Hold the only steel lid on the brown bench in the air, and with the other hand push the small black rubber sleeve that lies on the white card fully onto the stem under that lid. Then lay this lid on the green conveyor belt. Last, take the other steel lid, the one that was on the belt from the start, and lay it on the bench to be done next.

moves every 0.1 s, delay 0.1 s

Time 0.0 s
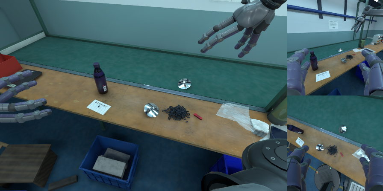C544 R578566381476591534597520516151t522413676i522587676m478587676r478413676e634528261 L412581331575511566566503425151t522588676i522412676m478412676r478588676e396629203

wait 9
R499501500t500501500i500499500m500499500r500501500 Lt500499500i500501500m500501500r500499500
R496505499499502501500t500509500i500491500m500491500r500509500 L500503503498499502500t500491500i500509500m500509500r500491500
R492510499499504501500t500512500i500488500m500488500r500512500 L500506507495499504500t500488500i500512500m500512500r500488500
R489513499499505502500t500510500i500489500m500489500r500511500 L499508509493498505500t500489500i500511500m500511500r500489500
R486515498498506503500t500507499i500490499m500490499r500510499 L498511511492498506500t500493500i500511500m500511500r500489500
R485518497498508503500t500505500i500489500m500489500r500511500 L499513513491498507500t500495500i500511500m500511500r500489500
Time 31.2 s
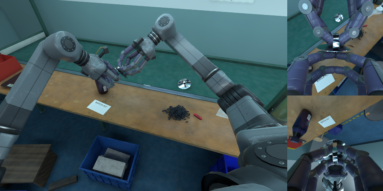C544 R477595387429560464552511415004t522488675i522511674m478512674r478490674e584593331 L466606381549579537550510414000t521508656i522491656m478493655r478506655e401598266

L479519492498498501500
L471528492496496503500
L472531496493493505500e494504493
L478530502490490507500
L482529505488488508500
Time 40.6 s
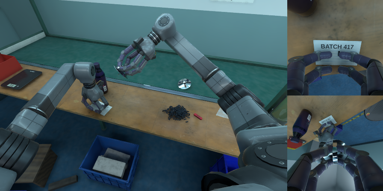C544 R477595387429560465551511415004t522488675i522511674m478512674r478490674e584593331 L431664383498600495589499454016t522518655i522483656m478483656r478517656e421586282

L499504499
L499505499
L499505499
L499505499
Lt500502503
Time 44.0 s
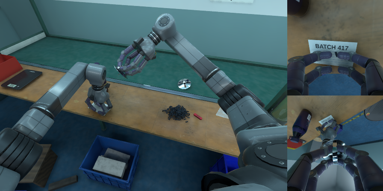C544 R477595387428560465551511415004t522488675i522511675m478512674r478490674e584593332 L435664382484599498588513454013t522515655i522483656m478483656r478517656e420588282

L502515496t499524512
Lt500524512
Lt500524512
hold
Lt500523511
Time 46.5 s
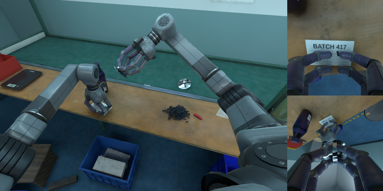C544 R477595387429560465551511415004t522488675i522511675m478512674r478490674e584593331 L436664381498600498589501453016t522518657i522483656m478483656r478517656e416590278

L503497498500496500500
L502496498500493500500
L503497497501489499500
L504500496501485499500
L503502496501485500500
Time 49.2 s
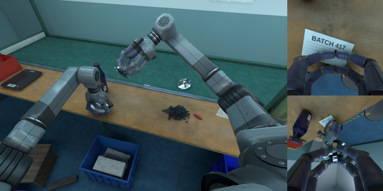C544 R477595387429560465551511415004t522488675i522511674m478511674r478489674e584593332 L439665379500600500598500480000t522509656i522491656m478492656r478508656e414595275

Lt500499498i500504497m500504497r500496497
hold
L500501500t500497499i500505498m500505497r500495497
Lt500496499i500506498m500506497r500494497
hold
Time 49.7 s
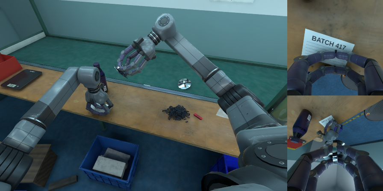C544 R477595387429560465551511415004t522488675i522511674m478511674r478489674e584593332 L438665379500600500598500480000t522510655i522492655m478492655r478507655e414595275

Lt500496498i500507497m500507497r500493497
Lt500495497i500508495m500508496r500492496
Li500509495
L500500500t500494497m500509495r500491495
Lt500494496i500510494m500510494r500490494
L500499500t500493496i500511494
Li500512493m500511494r500489494
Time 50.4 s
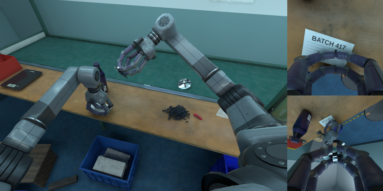C544 R477595387429560465551511415004t522488675i522511674m478511674r478489674e584593331 L438665379500600500598500480000t522509655i522492656m478493655r478507655e414595275

L500498500t500492495i500513492m500512493r500488493
hold
Li500514491m500513492r500487492
hold
Lt500490494i500515490m500515491r500485491
hold
Lt500485493i500506501m500515490r500485490
Ri499492498m499494498 Lt500483490i500508498
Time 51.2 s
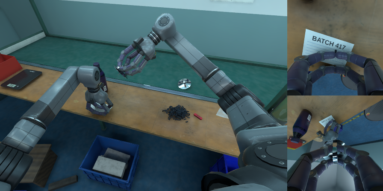C544 R477595387429560465551511415004t522488675i522511674m478511674r478489674e584593331 L439664379500600500598500480000t522509656i522492656m478493656r478507656e414594275

Lt500485490i500509496
Li500511495
Li500512494
hold
hold
hold
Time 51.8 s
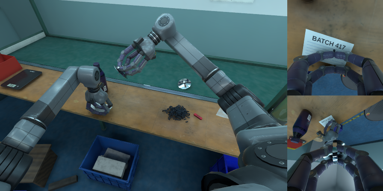C544 R477595387429560465551511415004t522488675i522511675m478511674r478489674e584593331 L439664379500600500598500480000t522505657i522489658m478493656r478507656e414594275

hold
hold
Li500506501
Li500507500
hold
Li500508499
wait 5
Lt500494495i500512492m500507496r500493496
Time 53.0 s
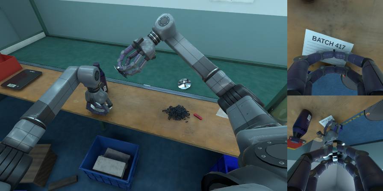C544 R477595387429560465551511415004t522488675i522511675m478511674r478489674e584593332 L439664379500600500598500480000t522505657i522489659m478493656r478507656e414594275

Lt500489492i500520487m500515491r500485491
L500500500t500484487i500526481m500521485r500479485
hold
Li500525482
hold
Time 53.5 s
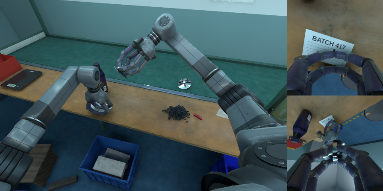C544 R477595387429560465551511415004t522488675i522511675m478511674r478489674e584593331 L438664379500600500598500480000t522505657i522490658m478493656r478507656e414594275

L500498500
L500489500
L500479500501500500500
L502471499503504499500
L505468497505508497500
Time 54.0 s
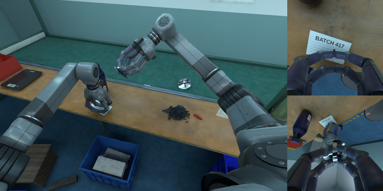C544 R477595387429560465551511415004t522488675i522511675m478511674r478489674e584593331 L439656379500600502597500477000t522505657i522490658m478493656r478507656e411593274

L506470497508511495500
L507476497509513495500
L508479497509513495500e486509486
L509479497509513494500
L509479497509514494500
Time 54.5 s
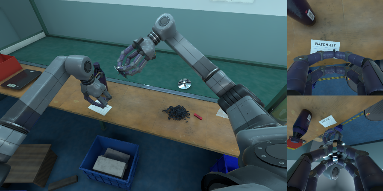C544 R477595387429560465551511415004t522488675i522511675m478511674r478489674e584593331 L443644378510598517590498457000t522505657i522490658m478493656r478507656e403595269

L508479497510514494500
L508478497510513494500
L508479497509513494500
L508479498509514494500
L508480498510514495500
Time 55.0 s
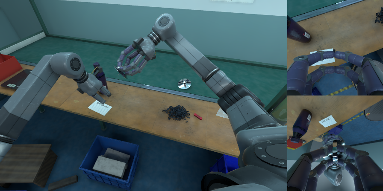C544 R477595387429560465551511415004t522488675i522511675m478511674r478489674e584593332 L448632377526592530576499435000t522505657i522490658m478493656r478507656e397598262

L508480498510513495500
L508479498509513494500e498508493
L508480498509513494500
L509482499508512495500
L512480502507509496500
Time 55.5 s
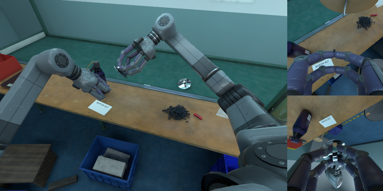C544 R477595387429560465551511415004t522488675i522511675m478511674r478489674e584593332 L453620376543583537558506419000t522505657i522490658m478493656r478507656e394601257

L516479505505507497500
L518481506503504498500
L517485507
L514489506
L509491504500500500500i500525483
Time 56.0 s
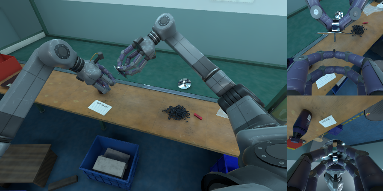C544 R477595387429560465551511415004t522488675i522511675m478511674r478489674e584593331 L462610379549578538551510414000t522505657i522490658m478493656r478507656e397599261

Ri499492497m499494498 L505495502
hold
hold
hold
L501498500
L502497500
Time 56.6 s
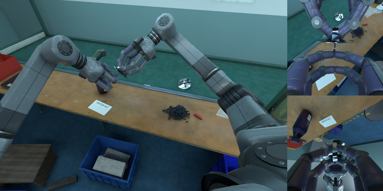C544 R477595387429560465551511415004t522488675i522511675m478511674r478489674e584593332 L464608380549578538551510414000t522505657i522490658m478493656r478507656e398598263

L502498500
L502499500
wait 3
L500499500
hold
L501498500
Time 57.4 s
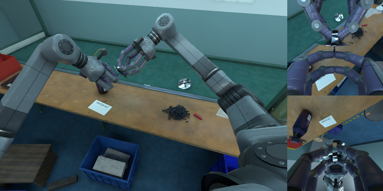C544 R477595387429560465551511415004t522488675i522511675m478511674r478489674e584593332 L465607381549578538551510414000t522505657i522490658m478493656r478507656e399597264

L502498500t500483486i500524484
L503497500
L503497501
L504496501
L504495501
